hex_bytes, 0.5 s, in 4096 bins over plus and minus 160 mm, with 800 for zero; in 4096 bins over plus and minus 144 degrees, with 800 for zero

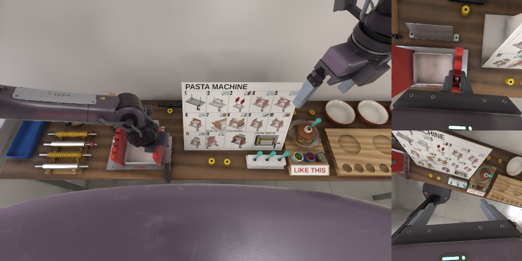R 277 331 257, 0 100 0, 94 0 34, 110. L -145 657 279, 0 97 26, 100 1 -4, 16. Base. Head 0 63. Camera 769, 0 89 45, 100 0 0

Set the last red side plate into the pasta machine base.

7FA8017FF8008008000007DD80885B8018027F9FFF800800800800800
